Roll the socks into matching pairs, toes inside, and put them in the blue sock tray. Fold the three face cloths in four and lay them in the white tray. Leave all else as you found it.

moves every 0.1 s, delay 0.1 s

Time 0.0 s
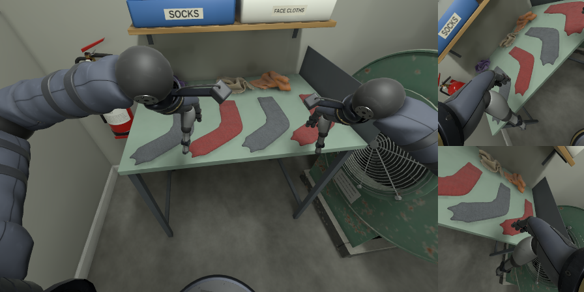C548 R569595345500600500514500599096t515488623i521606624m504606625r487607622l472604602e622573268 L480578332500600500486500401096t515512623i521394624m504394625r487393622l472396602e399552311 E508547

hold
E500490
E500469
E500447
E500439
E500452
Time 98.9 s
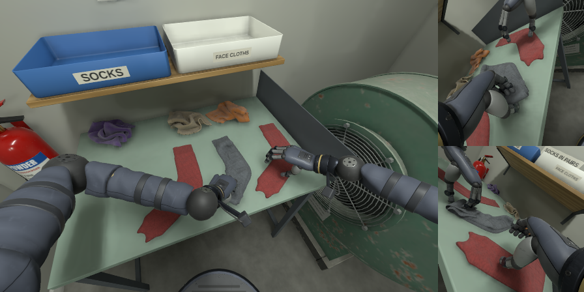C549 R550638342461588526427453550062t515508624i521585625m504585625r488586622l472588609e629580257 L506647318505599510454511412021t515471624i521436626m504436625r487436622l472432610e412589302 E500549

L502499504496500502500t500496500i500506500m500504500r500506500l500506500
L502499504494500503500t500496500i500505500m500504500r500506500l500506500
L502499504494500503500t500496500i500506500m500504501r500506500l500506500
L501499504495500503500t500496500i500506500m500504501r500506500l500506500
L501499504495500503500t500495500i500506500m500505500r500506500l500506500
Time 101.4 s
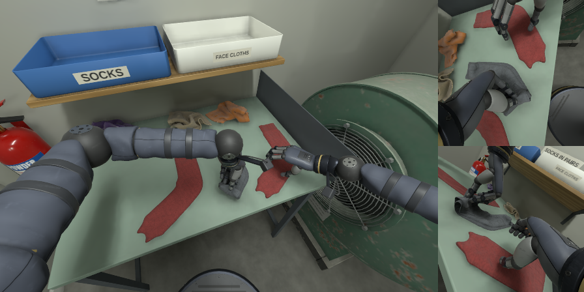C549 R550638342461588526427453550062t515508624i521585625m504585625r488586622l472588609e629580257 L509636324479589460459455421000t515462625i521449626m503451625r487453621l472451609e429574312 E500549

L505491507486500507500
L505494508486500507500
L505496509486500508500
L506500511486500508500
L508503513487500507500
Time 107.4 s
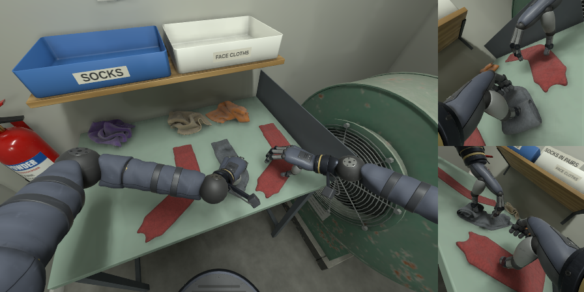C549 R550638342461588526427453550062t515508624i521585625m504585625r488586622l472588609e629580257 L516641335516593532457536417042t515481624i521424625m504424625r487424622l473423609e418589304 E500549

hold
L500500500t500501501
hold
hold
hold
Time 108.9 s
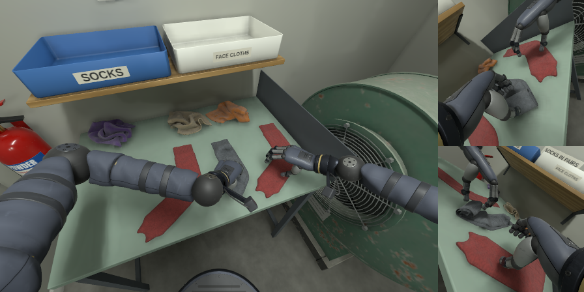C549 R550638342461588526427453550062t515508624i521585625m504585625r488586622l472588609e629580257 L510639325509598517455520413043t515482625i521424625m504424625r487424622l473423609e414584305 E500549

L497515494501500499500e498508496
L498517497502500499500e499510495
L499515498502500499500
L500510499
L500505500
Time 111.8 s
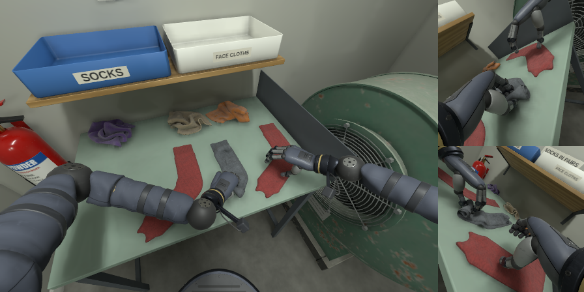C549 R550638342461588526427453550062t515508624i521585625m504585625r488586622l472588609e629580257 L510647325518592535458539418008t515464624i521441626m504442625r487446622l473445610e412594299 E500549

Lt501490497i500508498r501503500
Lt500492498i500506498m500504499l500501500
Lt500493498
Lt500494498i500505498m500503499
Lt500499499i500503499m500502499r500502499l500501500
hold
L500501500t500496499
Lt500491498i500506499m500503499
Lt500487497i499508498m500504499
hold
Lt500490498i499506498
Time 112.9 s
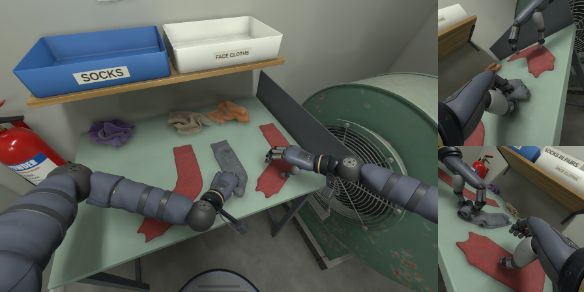C549 R550638342461588526427453550062t515508624i521585625m504585625r488586622l472588609e629580257 L510647325519591536458541419010t515466625i521441626m504443626r487447622l472447610e412594299 E500549

Lt500491498i500506498
L500500500499499501500t500494499i500505499m500503499
L500498501496499503500r500502499
L501496502492500504500t500495499i500504499l500501500
L501494503488500506500r500503499
L501493503486500507500
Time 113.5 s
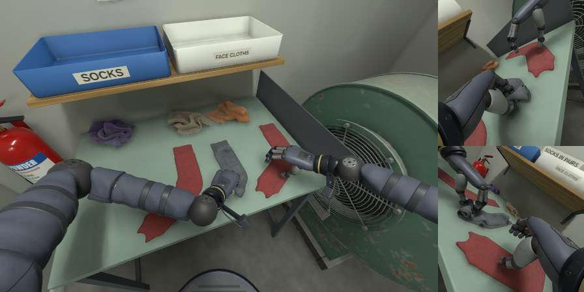C549 R550638342461588526427453550062t515508624i521585625m504585625r488586622l472588609e629580257 L510646325513596526457529415011t516468625i521442626m504443626r487448622l472448610e414590302 E500549

L501493502485500508500
L501494502485500508500t500495499e511478514
L502494503485499507500
L502495503484498507500
L502496503484497507500
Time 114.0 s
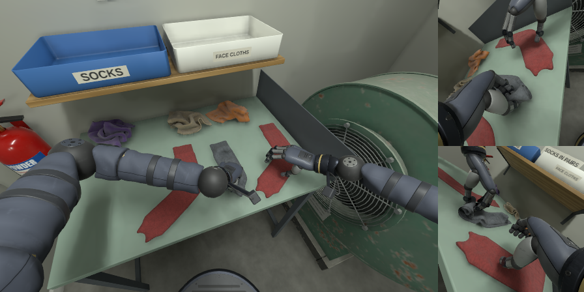C549 R550637342461588526427453550062t515508624i521585625m504585625r488586622l472588609e629580257 L510642326500600498456498410011t516468626i521442626m504444626r487449622l472448610e419580308 E500549

L501496504485497507500
L501496504485497507500
L502497505485497507500
L502498505484497507500
L502499505484497507500
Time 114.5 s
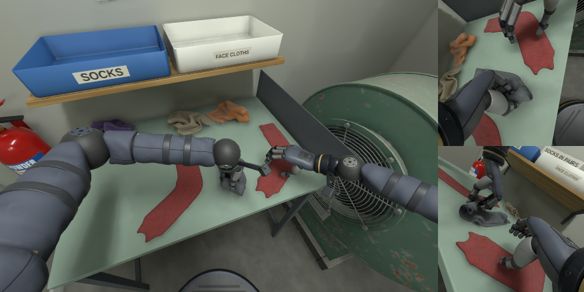C549 R550637342461588526427453550062t515508624i521585625m504585625r488586622l472588609e629580257 L511641327488595470463468413011t516468626i521442626m504444626r487449622l472448610e427576311 E500549

L502499505485498507500e519495504
L502500506485497507500e521497503
L502501507485496506500e521499502
L502503506485496505500
L502503507485496505500
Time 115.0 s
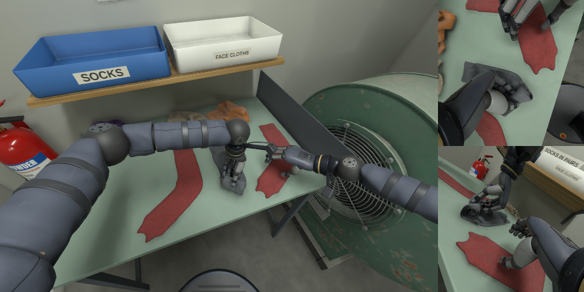C549 R550638342461588526427453550062t515508624i521585625m504585625r488586622l472588609e629580257 L512641329481580444473441424010t516468626i521442626m504444626r487450621l472448610e438575313 E500549

L502503509485495505500
L502503510485495505500
L501504508486496505500
L501504506489497503500
L501502504493498502500
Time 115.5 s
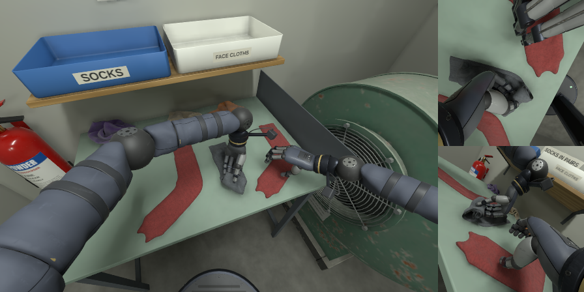C549 R550638342461588526427453550062t515508624i521585625m504585625r488586622l472588609e629580257 L513642333480560423484420442010t516468626i521443626m504444626r487450621l472448610e452578311 E500549

hold
L499500501
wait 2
L500500500
hold
L500500500500499500500
L500499501500497500500
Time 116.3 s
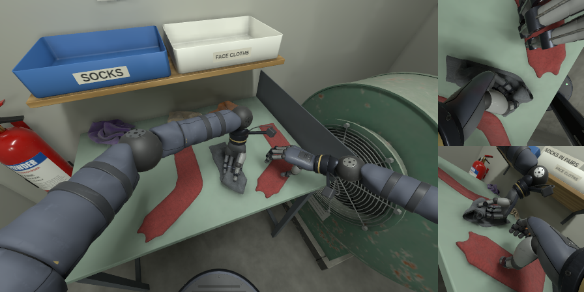C549 R550638342461588526427453550062t515508624i521585625m504585625r488586622l472588609e629580257 L513642333480559422485419443010t516468626i521443626m504444626r487450621l472448610e454578311 E500549

L499499502499494500500
L498499503499491500500
L497499505499488500500
L497499506499486500500
L497500505499486500500
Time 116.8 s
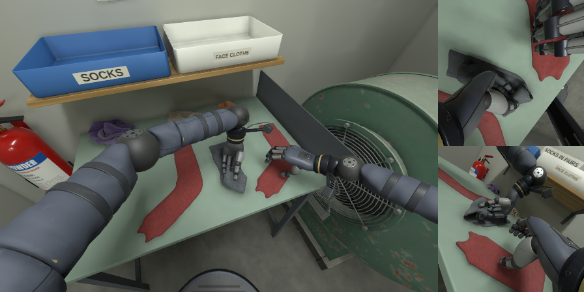C549 R550638342461588526427453550062t515508624i521585625m504585625r488586622l472588609e629580257 L512641335495558419496419442010t515468626i521442626m504444626r487450621l472448610e451579311 E500549

L496501504499486500500
L496502505500486500500
L496502505500488500500e489499501
L497502503500491500500
L498501502500495500500
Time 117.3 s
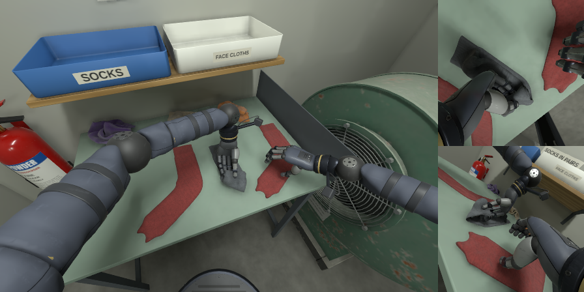C549 R550638342461588526427453550062t515508624i521585625m504585625r488586622l472588609e629580257 L511642338512558419508418443010t515468626i521442626m504444626r487450621l472448610e446579312 E500549

hold
hold
hold
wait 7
L500498501502501500500t500497499i500501500m500499500r500498501l499498500
L500497503503502500500t500507500i500489501m500488501r499486502l497488502
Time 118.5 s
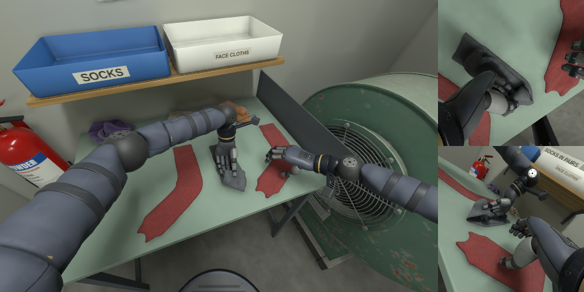C549 R550638342461588526427453550062t515508624i521585625m504585625r488586622l472588609e629580257 L511642338513559420509419442011t515469626i521442626m504443626r487448622l472447610e445579312 E500549

L499497504503502501500t500520500i500481501m500477501r499470501l499474502
L499497504503502501500t500524499i499478500m500474500r500467499l501468500
L499497504504503501500i500478498m500483499r501477498l502478499
L499497504505503500500i500483498m500486499r501489499l501487497
L499497503507503500500i500486498m501489499l501494498
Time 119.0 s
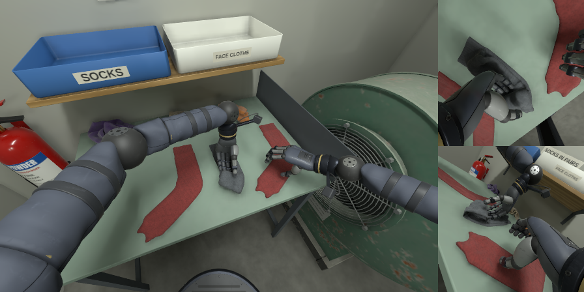C549 R550637342461588526427453550062t515508624i521585625m504585625r488586622l472588609e629580257 L511640340509565424507424436064t515493625i521413625m504416626r487413622l472413610e445577312 E500549

L499497503510502501500i500491498m501490499
L499496501513502501500
L499496500514502501500
L499495498515503501500i500501500m500501500
L499495497515503501500i500505502m500504501
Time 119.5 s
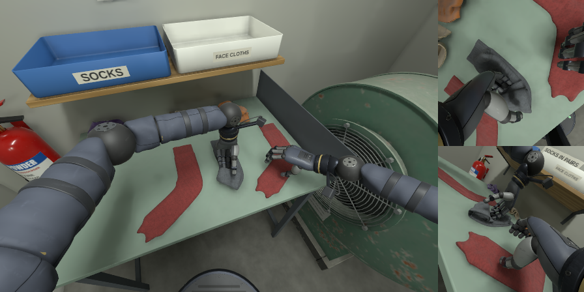C549 R550638342461588526427453550062t515508624i521585625m504585625r488586622l472588609e629580257 L510639341504582443505443418071t515494624i521407624m505409625r487413622l472410609e438574313 E500549

L500495497515503501500i500506502
L499495497515502501500e489491501
L499494496515502500500e489490501
L499495495515502500500i500501500e491491501
L499496494515503501500
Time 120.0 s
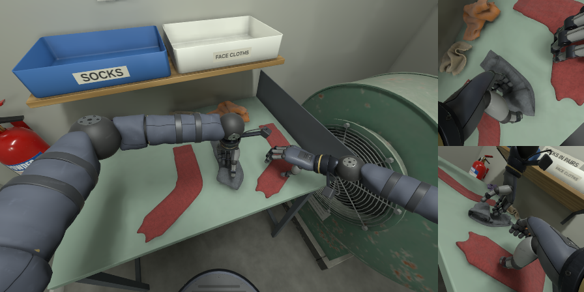C549 R550637342461588526427453550062t515508624i521585625m504585625r488586622l472588609e629580257 L510637340501595468502468405067t515494624i521412626m505412626r487413622l472410609e432569314 E500549

L499496492515503501500
L499496492515502500500
L499497492515502500500
L499498493515503500500
L499499495514503500500
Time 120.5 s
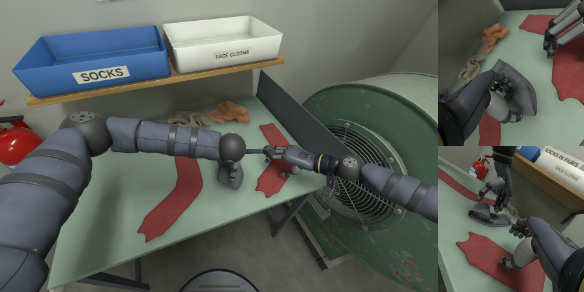C549 R550637342461588526427453550062t515508624i521585625m504585625r488586622l472588609e629580257 L509635337500600495497495400067t515494624i521413626m505412626r487413622l472410609e429568313 E500549

L500499497509501500500
hold
L500500500500500500500
hold
L499500500t500496500i500504500m499504500r500503500l500504500
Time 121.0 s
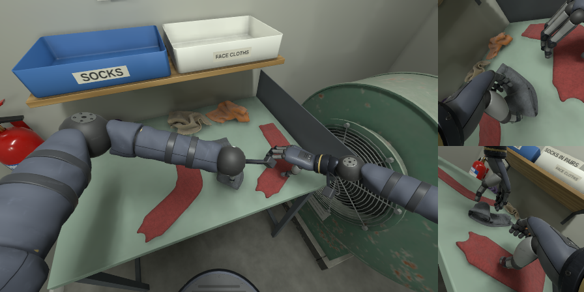C549 R550637342461588526427453550062t515508624i521585625m504585625r488586622l472588609e629580257 L509635337500600501496501400066t515494624i521413626m505412626r487413622l472410609e429568313 E500549

L497501497503503499500t500495500i500502500m499501500
L495502495506505499500t501483499i500508500m500505499l500503500
L493504492509508499500t500496500i500502500m500502500e490499498
L493506492511509499500t501487498i500509499m500506499
L495509493510507499500t499508500i500498500m500501500
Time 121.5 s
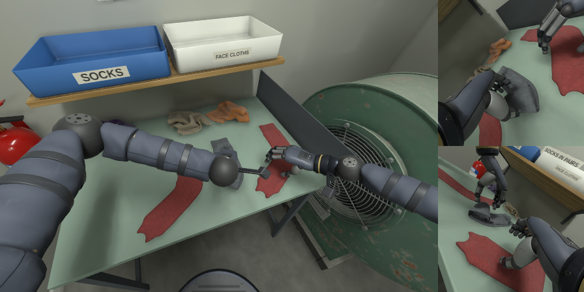C549 R550638342461588526427453550062t515508624i521585625m504585625r488586622l472588609e629580257 L506638335502599515485515402046t516480624i521421625m504418625r487415622l472414609e425569313 E500549

L497512495507504499500
L499515497504501499500
L500517498503500499500t500504500m500499500
L500515499
L500512499502500500500e503505500
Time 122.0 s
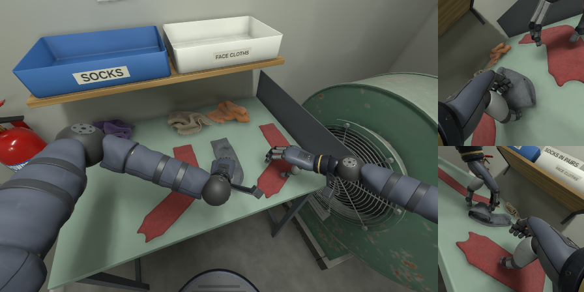C549 R550638342461588526427453550062t515508624i521585625m504585625r488586622l472588609e629580257 L506645334504598521483522404058t515490624i521417626m504417625r487416622l472414609e424575311 E500549

Le503500501
L500502500
hold
hold
L500500500502500500500t500495500i500504500m500504500r500504500l500505500
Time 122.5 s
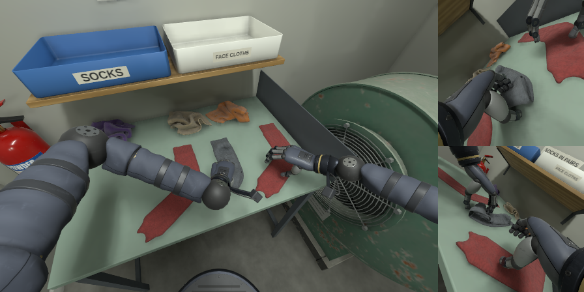C549 R550638342461588526427453550062t515508624i521585625m504585625r488586622l472588609e629580257 L506646334504597523483523404058t515490624i521417626m504417625r487416622l472414609e425575311 E500549

L500501501504500499500t500487500i500512500m500512500r500512500l500513500
L500501501504500499500l500513500
L500501501503500499500t500489500i500512500m500512500r500513499l500512500
L500500501503500499500t500491500i500513500m500512500r500513499l500512500
L500500500503500500500t500491500i500513500m500512500r500513500l500511500
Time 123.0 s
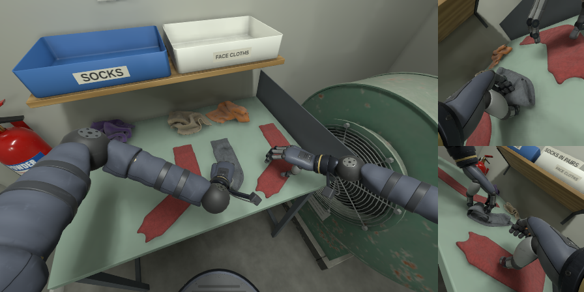C549 R550638342461588526427453550062t515508624i521585625m504585625r488586622l472588609e629580257 L506646334505596528483529406029t515476624i521432626m504432625r487432622l472432609e425577311 E500549

L500501500504500500500t500490500i500507499m500505500r501505500l500505500
L500501500504500499500t500494500i500506499m500505500r501505500l500503500
L500501500504500499500
L500501500505500499500t500499500i500502500m500501500r500505500l500504500
L500502501506500499500t501485495i499509497m500504498r500506500l500505500
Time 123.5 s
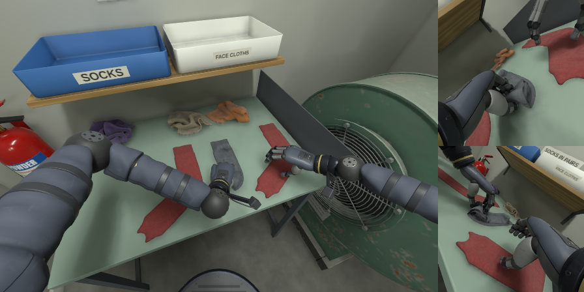C549 R550638342461588526427453550062t515508624i521585625m504585625r488586622l472588609e629580257 L506646335507593537484537409016t515469625i521439626m504439626r488442622l472440609e426579310 E500549

L500501501507500499500t503473490i499515495m500508497l500505500
L500501500508500499500t503472489i499515494m501508497
L499502499509500498500t502478491
L500501500507500498500t502481492i499514495r500502499e504505499
L500500501504500499500t502484494i500512496m500506498l501501500
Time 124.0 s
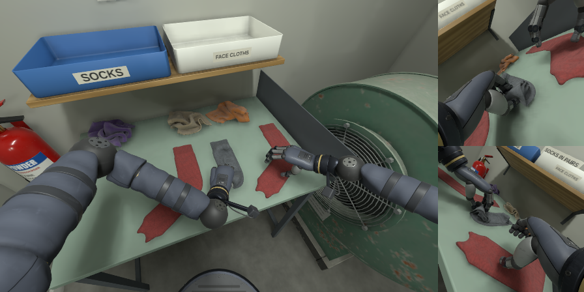C549 R550638342461588526427453550062t515508624i521585625m504585625r488586622l472588609e629580257 L506646335509587548485549414008t516463623i521440626m505440625r488444622l472444609e427582309 E500549

Lt501486495m500505498
Lt501488496i500511497r500502500
Lt500490497i499510497
Lt500491497i499509497m500504498
Lt500492498i499508498m500504499r500502499l500501500
Lt500493498m500503499
Lt500493498i500507498
Lt500494499r500502500
Lt500496499i500505498
L500498501496499501500m500502499
L500497502492499501500t500496499
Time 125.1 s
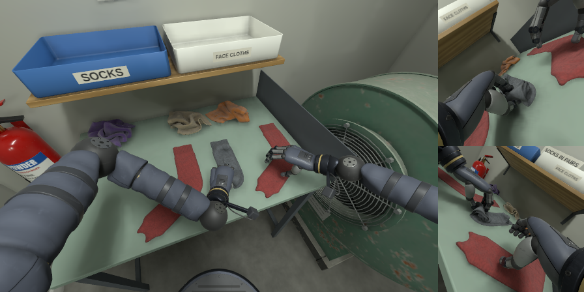C549 R550637342461588526427453550062t515508624i521585625m504585625r488586622l472588609e629580257 L506646335508588547485548414011t516466624i521440626m504441626r487447622l473446609e428582310 E500549

L501495503488498502500t500496499
L501494504484498503500e498486504
L502493504482498503500t500495499e498482505
L502493504482498502500e499484504
L502494504483497502500e500488503
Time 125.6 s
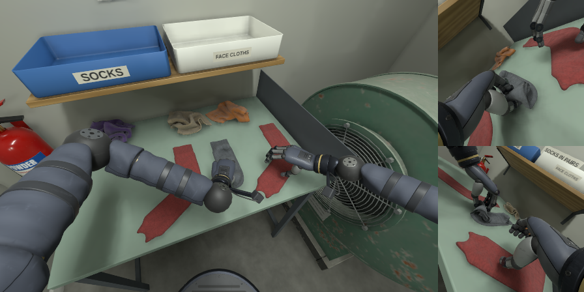C549 R550638342461588526427453550062t515508624i521585625m504585625r488586622l472588609e629580257 L507644336504597524486525404011t516467625i521441626m504441625r487447622l473446609e426575311 E500549

L501495505483496502500e501489503
L501495506483495501500e502490503
L501495507483494500500t500495499e502493502
L502495508483494500500e504494502
L501495509484494500500t500495499i500503500
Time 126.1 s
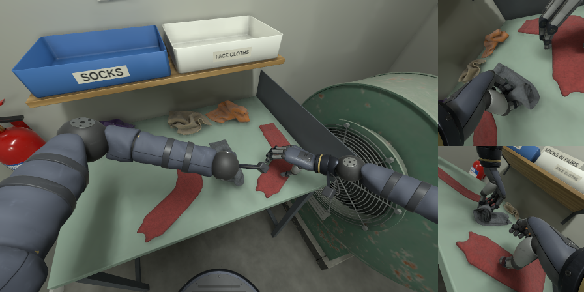C549 R550637342461588526427453550062t515508624i521585625m504585625r488586622l472588609e629580257 L508641339501600490496490401011t515468625i521442625m504441625r487447622l473446609e427570313 E500549

L501497509484494500500t500496499
L501497509483494500500
L501498510483494500500r500501499l500501500
L501499510483494500500
L501500509484494500500
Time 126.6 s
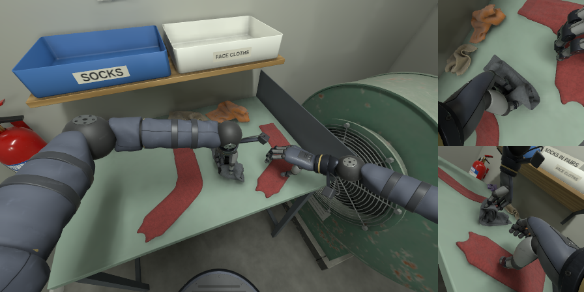C549 R550637342461588526427453550062t515508624i521585625m504585625r488586622l472588609e629580257 L508639342504593463506463407012t515468625i522442626m504442625r487448622l473446609e432570313 E500549

L500500509484494499500
L499501509484493497500
L499502509485492496500
L499504509485492497500
L499504509485492497500t500496499
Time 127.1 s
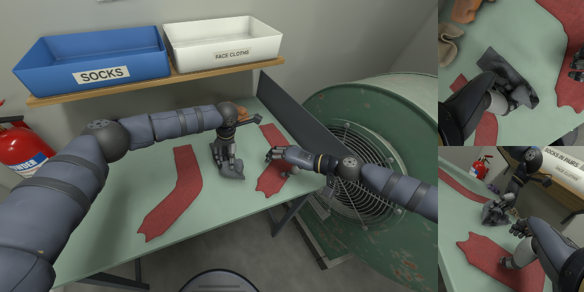C549 R550637342461588526427453550062t515508624i521585625m504585625r488586622l472588609e629580257 L509639346514578439514437423012t515468625i522442626m504442625r487448621l473447609e439574313 E500549

L499505509485492497500
L499505509486492497500m500501500
L499504507488494497500
L499503505492496498500
L499501503496498499500
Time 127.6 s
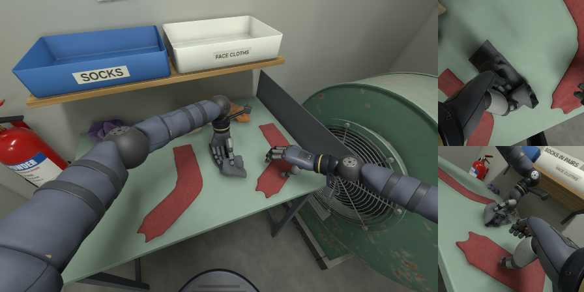C549 R550637342461588526427453550062t515508624i521585625m504585625r488586622l472588609e629580257 L509641350526559424519419444012t515468625i522442626m504442625r487448621l473447609e449577312 E500549

L500500501499499500500
hold
hold
hold
hold
L498500498500499500500
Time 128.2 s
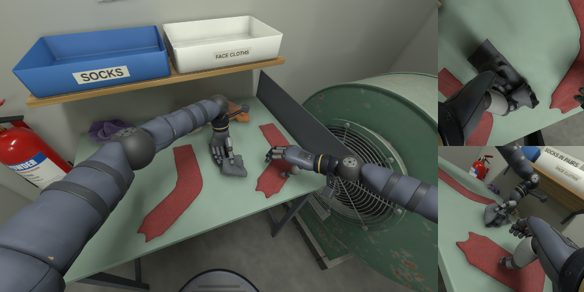C549 R550637342461588526427453550062t515508624i521585625m504585625r488586622l472588609e629580257 L509641350528558423519418446012t515468625i522442626m504442625r487448621l473447609e450577312 E500549

L497501496
L496502495500498500500
L495501494500498500500e486499501
L495501495500498500500
L497501496
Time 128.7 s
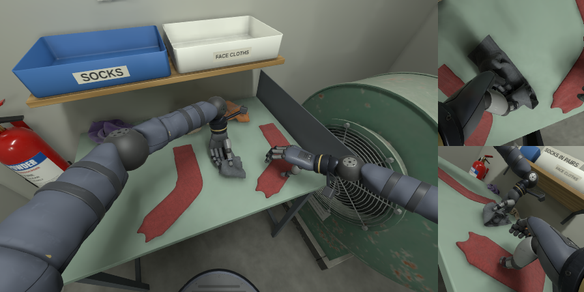C549 R550638342461588526427453550062t515508624i521585625m504585625r488586622l472588609e629580257 L507642348530558424521418446012t515468625i522442626m504442625r487448621l473447609e444578312 E500549

hold
hold
hold
L499498501501501500500t500498500i500499500m500498501r500498501l499497501
L499497503502502501500t500510500i500487501m500487501r500489502l497485503
L498496505503502501500t500522500i500474500m500475501r499470501l498476503
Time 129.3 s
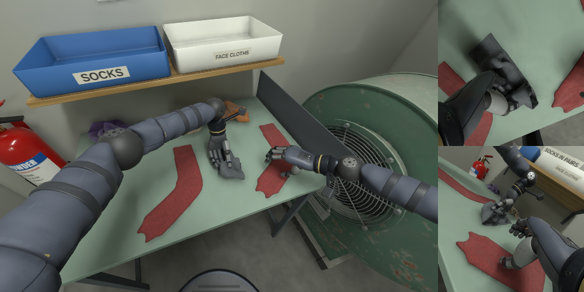C549 R550638342461588526427453550062t515508624i521585625m504585625r488586622l472588609e629580257 L506642348529559425521419445017t515470625i522439626m504438626r487445623l471442611e443578312 E500549

L498497505504502501500t500525499i499473499m500479500r500469499l501469499
L498497504504503501500t500518499m500485499r501477498
L498498504504503502500m500488498r501489498l501487497
L498498503506502502500i500495499m500489498l501494498
L499497502510502503500m500491499r500498500
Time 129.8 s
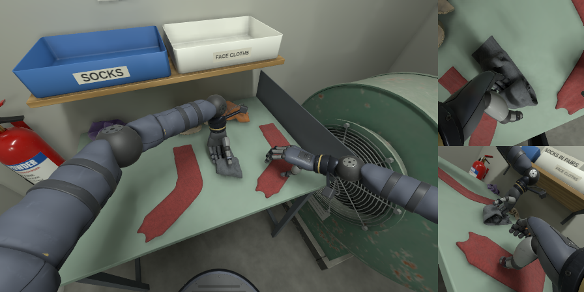C549 R550638342461588526427453550062t515508624i521585625m504585625r488586622l472588609e629580257 L505640350524566429520425437067t515495624i521413625m504413625r487412621l472411609e442576313 E500549

L498495501512503504500m500494500
L499495500514503504500l500499500
L500495499514502504500i500501500m500501500
L501496497515502504500m500504501
L500494497515503504500e490489502
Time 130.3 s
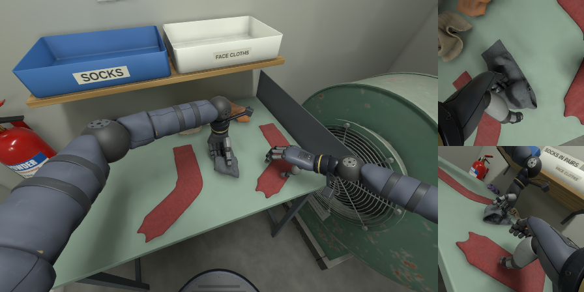C549 R550638342461588526427453550062t515508624i521585625m504585625r488586622l472588609e629580257 L505639351515583447522445420070t515495624i521411625m504409625r487411622l473409609e435572313 E500549

L500494496514503504500e492487502
L500493496514502504500m500501500
L500494495515502503500
L500494494515503503500
L501495492514503504500
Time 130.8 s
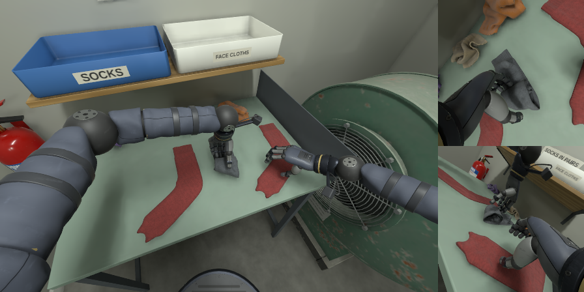C549 R550638342461588526427453550062t515508624i521585625m504585625r488586622l472588609e629580257 L504636350508595469521468408069t515495624i521412625m504412625r487411622l472409609e430566314 E500549

L501496492515502504500
L501496492515502503500
L500497493514503503500
L500498494513503503500
L501499496509502501500
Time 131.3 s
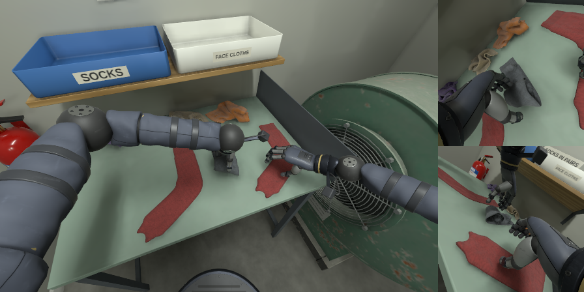C549 R550638342461588526427453550062t515508624i521585625m504585625r488586622l472588609e629580257 L504634347501600495518495402069t515495624i521412625m504412625r487411622l472409609e431564314 E500549

Le503496501
hold
hold
L499500500
L499501501501499501500t500502500i500498501m500498500r500498500l500498499
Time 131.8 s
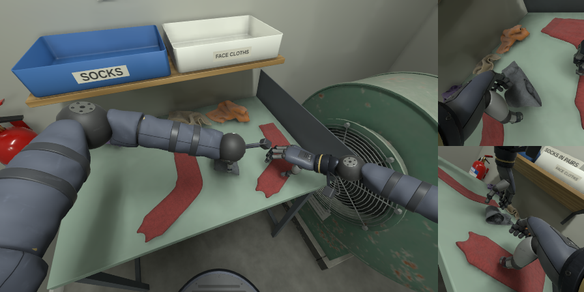C549 R550637342461588526427453550062t515508624i521585625m504585625r488586622l472588609e629580257 L505634346500600500517500401069t515495624i521412625m504412625r487411622l472409609e431563314 E500549

L499502504505499501500
L500505506509498502500i500499500
L500507506512497502500l500500501
L500509505512498502500
L500511502509499502500l500501500
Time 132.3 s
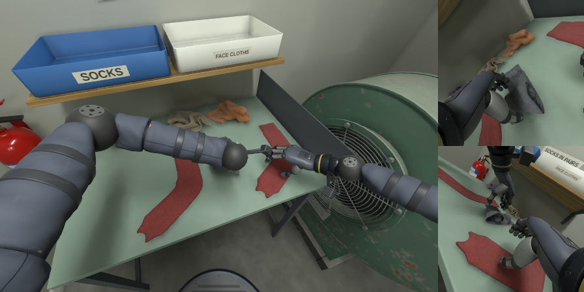C549 R550637342461588526427453550062t515508624i521585625m504585625r488586622l472588609e629580257 L504637350496598518520518404072t515497624i521410625m504410625r487410622l473409608e435565315 E500549

L500514500505500501500
L501516498503500500500
L500516498502500501500
L500513498502500501500l499496499
L500508499
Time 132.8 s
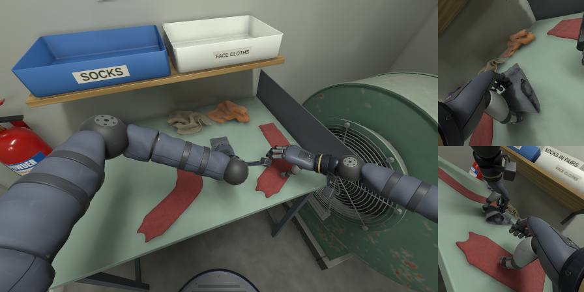C549 R550637342461588526427453550062t515508624i521585625m504585625r488586622l472588609e629580257 L505644350495597523520523405072t515497624i521410625m504410625r487410622l473411609e437571314 E500549

Le502499500
hold
hold
hold
L500501500502500500500t500493500i500508500m500508500r500508500l500507501
L500501500503500500500t500488500i500513500m500512500r500512500l500512501
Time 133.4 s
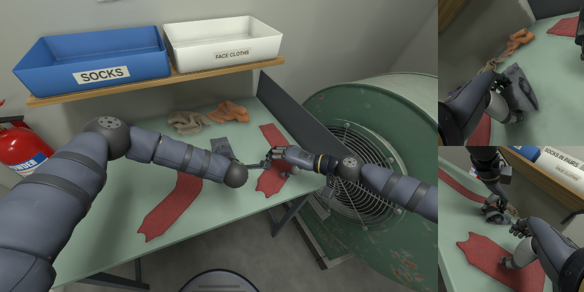C549 R550638342461588526427453550062t515508624i521585625m504585625r488586622l472588609e629580257 L504645349495597523520524405072t515497624i521410625m504410625r487410622l472408608e438571314 E500549

L500501499503500501500i500513500m500512500r500512500l500512500
L499501500503500501500t500489500i500512500m500512500r500512500l500507499
Lt500490500i500512500m500512500r500512500l500508499
L500500500502500500500t500490500i500512500m500513500r500512500l500512500
L500500500503500500500t500490500i500512500m500513500r500512500l500512500
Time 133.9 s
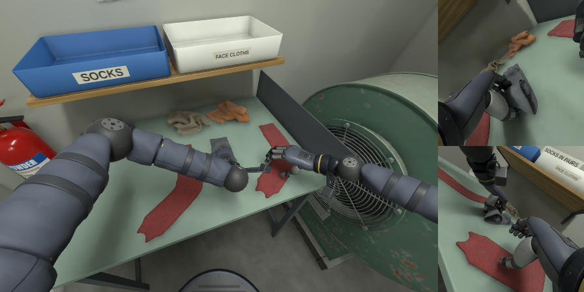C549 R550637342461588526427453550062t515508624i521585625m504585625r488586622l472588609e629580257 L504646350494596528519528406036t515481625i521430625m504429626r487429622l472425609e439572314 E500549

L500500500503500501500t500489500i500505500m500506500r500505500l500511500
L500501500503500501500t500489500i500506500m500506500r500506500l500505500
L500501500503500501500t501487496i500508498m500505498r500508500l500508500
L499501500503500501500t503474490i499517494m500511496r500510500l500508500
L499501500504500501500t504469486i499520492m501513495r500508499l500508500
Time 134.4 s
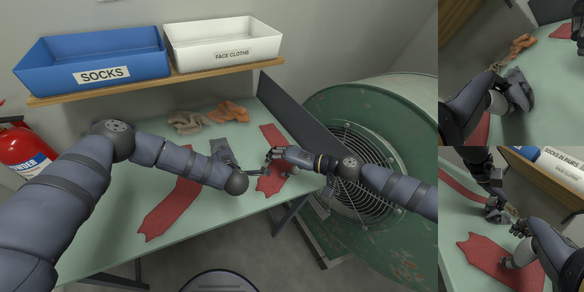C549 R550637342461588526427453550062t515508624i521585625m504585625r488586622l472588609e629580257 L504646350493594534519535408011t515466623i521440625m504440625r487443622l472441609e440573313 E500549

L500501500505500501500t503476490i499517494m501511496
L501501500505500501500t502481492i499515495m501508497e502508498
L500502499505500501500t502484494i499513496r501503499
L499502500506499501500t502486496i500512497m500507498r501504499l500501500e501511497
L500502500508500501500t501489497i500510497m500506498
